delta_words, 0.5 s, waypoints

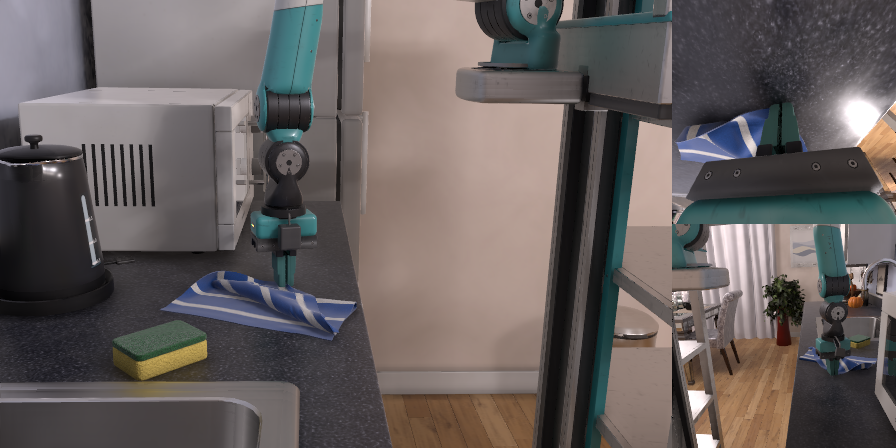R -78 356 1057, 0 100 0, 95 0 31, 2. Camera 369, 0 25 97, 100 -1 0

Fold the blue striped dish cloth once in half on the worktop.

R left 25 up 37 near 6 ccw 4 close 2
